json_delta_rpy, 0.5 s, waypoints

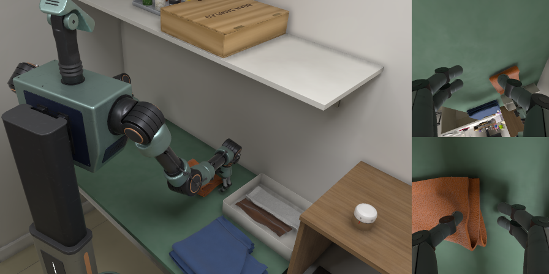R 530 -274 41, 7 25 -96, -29 -92 -26, 50, tips 0 -35 146, 12 33 147, -12 33 146. L 584 187 152, -11 -50 -86, 73 -62 27, 51, tips 0 34 145, 12 -33 147, -12 -34 147. Base. Camera -685 -837 1243, 72 38 -58, 49 -87 4

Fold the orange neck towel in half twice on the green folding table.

{"right": {"position": {"x": -28.9, "y": 23.7, "z": 15.0}, "rotation": {"roll": 11.5, "pitch": -4.4, "yaw": -0.5}, "index": {"index_x": 0.0, "index_y": 0.4, "index_z": 0.0}, "middle": {"middle_x": 0.0, "middle_y": -0.1, "middle_z": 0.0}}, "left": {"position": {"x": 0.1, "y": 0.1, "z": -0.1}, "grip": 0.41, "thumb": {"thumb_x": 0.0, "thumb_y": 0.1, "thumb_z": 0.0}, "index": {"index_x": 0.0, "index_y": 0.1, "index_z": 0.0}, "middle": {"middle_x": 0.0, "middle_y": -0.1, "middle_z": -0.1}}, "base": {"forward": 0.0, "left": 0.1, "turn_left": 0.0}}
